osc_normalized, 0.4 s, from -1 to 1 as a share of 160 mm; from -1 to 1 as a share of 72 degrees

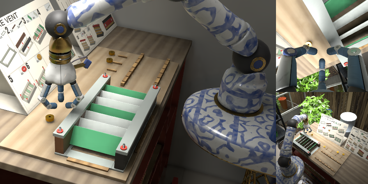R 566 261 97, 0 0 -100, -46 89 0, 29, tips 0 -22 133, 19 11 133, -19 11 132. Camera 147 1092 707, 19 -84 -51, -96 -28 9

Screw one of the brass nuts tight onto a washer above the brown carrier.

[0.266, -0.119, -0.282, -0.004, 0.002, 0.308, 0.59, 0.000, 0.000, 0.000, 0.000, 0.000, 0.000, 0.000, 0.000, 0.000]
